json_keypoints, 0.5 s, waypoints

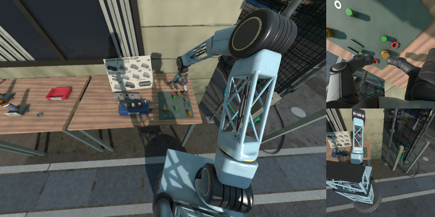R 709 240 926, -1 0 -100, 64 77 -1, 30, tips 0 -28 158, 30 124 157, 0 25 160, -30 124 157. Base. Camera 10 220 1626, 56 13 -82, 23 -97 0
{"arm": {"points": [710.3, 239.9, 1046.0, 693.4, 220.0, 926.2, 725.5, 259.0, 925.8], "thumb": [0.0, -28.4, 158.1], "index": [30.3, 124.4, 157.3], "middle": [0.0, 25.4, 159.6], "ring": [-30.3, 124.3, 156.9]}, "base": [0.0, 0.0, 0.000]}

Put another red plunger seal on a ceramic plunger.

{"arm": {"points": [755.6, 174.4, 981.8, 741.3, 154.1, 861.7, 769.1, 196.5, 861.9], "thumb": [0.0, -28.3, 158.2], "index": [30.3, 124.2, 157.8], "middle": [0.0, 25.5, 159.5], "ring": [-30.3, 123.9, 157.6]}}
